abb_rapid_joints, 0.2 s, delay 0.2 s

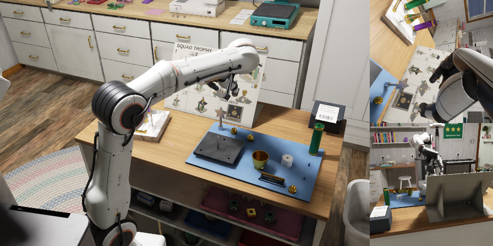R joints 37 10 88 27 77 -151, 642 -245 998, 52 -24 -82, 43 90 0, 36, tips 21 27 176, 22 107 178, 9 62 106, -14 58 94, -30 56 84. Torso joints 308. Base. Camera -438 -347 1650, 78 19 -59, 20 -98 -5
MoveAbsJ [37.4,9.9,88.3,27.2,77.4,-150.9], vmax, fine, tool0;
g_MoveTo 36.1;
Set_thumb [21.2,26.7,176.3];
Set_index [21.6,106.6,178.3];
Set_middle [9.0,61.5,105.7];
Set_ring [-14.3,57.5,93.5];
Set_little [-30.4,55.9,84.4];
Set_torso [308.0];
Set_base [0.0,0.0,0.0];

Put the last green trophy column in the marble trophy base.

MoveAbsJ [45.1,14.3,83.9,27.2,76.6,-150.0], vmax, fine, tool0;
Set_thumb [21.3,26.5,176.3];
Set_index [21.6,106.5,178.3];
Set_middle [9.0,61.6,105.8];
Set_ring [-14.4,57.6,93.7];
Set_little [-30.0,55.9,84.4];
Set_base [-0.2,0.0,0.0];
